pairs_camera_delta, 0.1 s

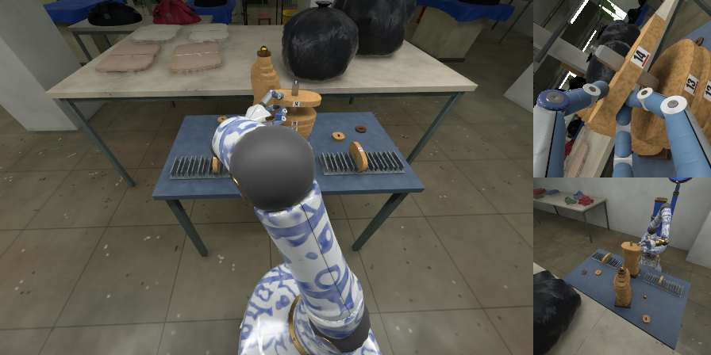R 43 -236 650, 61 -62 49, 5 65 75, 15, tips 0 -25 147, 7 7 144, -9 7 143. Base. Head -7 49. Camera 644, 0 -66 -75

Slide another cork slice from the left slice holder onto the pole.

position x=+0 y=+11 z=+13 rotation rx=-0.3 ry=+0.0 rz=+0.2 grip=+11 thumb thumb_x=+0 thumb_y=-5 thumb_z=+0 index index_x=+8 index_y=+4 index_z=+1 middle middle_x=-8 middle_y=+4 middle_z=+1 | base forward=+0 left=+0 turn_left=+0.0 | head pan=+0.1 tilt=+0.0
